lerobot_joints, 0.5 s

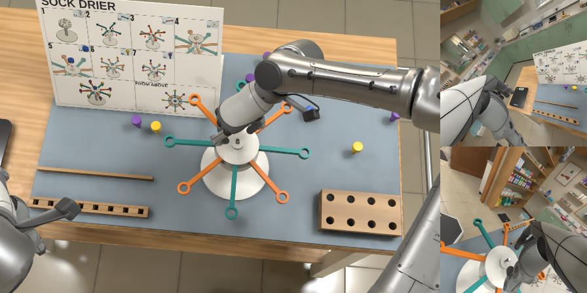R joints 87 95 -105 106 141 -46 -73, 520 -439 216, 1 1 -100, 29 96 2, 25, tips 15 23 122, 17 79 123, 7 47 75, -11 45 67. L joints 107 38 -65 96 -104 96 -101, 559 -49 483, 0 0 -100, -100 0 0, 104, tips 9 10 133, 25 -112 135, 6 -113 135, -11 -113 131. Torso joints 850. Base. Camera 258 -165 1165, 27 -23 -94, -64 -77 1
{"right_j1.pos": 86.8, "right_j2.pos": 94.6, "right_j3.pos": -104.8, "right_j4.pos": 106.1, "right_j5.pos": 140.7, "right_j6.pos": -45.7, "right_j7.pos": -72.9, "right_grip.pos": 24, "right_thumb_x.pos": 15.1, "right_thumb_y.pos": 22.5, "right_thumb_z.pos": 121.9, "right_index_x.pos": 16.9, "right_index_y.pos": 79.3, "right_index_z.pos": 123.3, "right_middle_x.pos": 6.6, "right_middle_y.pos": 47.3, "right_middle_z.pos": 74.9, "right_ring_x.pos": -11.2, "right_ring_y.pos": 44.6, "right_ring_z.pos": 67.0, "left_j1.pos": 107.0, "left_j2.pos": 37.9, "left_j3.pos": -64.6, "left_j4.pos": 96.0, "left_j5.pos": -103.9, "left_j6.pos": 95.8, "left_j7.pos": -100.7, "left_grip.pos": 100, "left_thumb_x.pos": 8.8, "left_thumb_y.pos": 9.9, "left_thumb_z.pos": 133.1, "left_index_x.pos": 24.9, "left_index_y.pos": -112.5, "left_index_z.pos": 134.8, "left_middle_x.pos": 6.5, "left_middle_y.pos": -112.6, "left_middle_z.pos": 135.3, "left_ring_x.pos": -11.4, "left_ring_y.pos": -113.2, "left_ring_z.pos": 131.3, "t1.pos": 849.7, "forward.pos": 0.0, "left.pos": 0.0, "turn_left.pos": 0.0}

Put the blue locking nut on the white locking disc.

{"right_j1.pos": 87.4, "right_j2.pos": 95.0, "right_j3.pos": -104.3, "right_j4.pos": 106.1, "right_j5.pos": 140.5, "right_j6.pos": -46.8, "right_j7.pos": -72.1, "right_grip.pos": 24, "right_thumb_x.pos": 14.7, "right_thumb_y.pos": 21.2, "right_thumb_z.pos": 123.4, "right_index_x.pos": 16.3, "right_index_y.pos": 81.4, "right_index_z.pos": 125.3, "right_middle_x.pos": 6.6, "right_middle_y.pos": 47.0, "right_middle_z.pos": 79.3, "right_ring_x.pos": -10.4, "right_ring_y.pos": 43.5, "right_ring_z.pos": 70.2, "left_j1.pos": 107.0, "left_j2.pos": 37.9, "left_j3.pos": -64.6, "left_j4.pos": 96.0, "left_j5.pos": -103.9, "left_j6.pos": 95.8, "left_j7.pos": -100.7, "left_grip.pos": 100, "left_thumb_x.pos": 8.8, "left_thumb_y.pos": 9.9, "left_thumb_z.pos": 133.1, "left_index_x.pos": 24.9, "left_index_y.pos": -112.5, "left_index_z.pos": 134.8, "left_middle_x.pos": 6.5, "left_middle_y.pos": -112.6, "left_middle_z.pos": 135.3, "left_ring_x.pos": -11.4, "left_ring_y.pos": -113.2, "left_ring_z.pos": 131.3, "t1.pos": 849.7, "forward.pos": -0.1, "left.pos": -0.1, "turn_left.pos": 0.0}
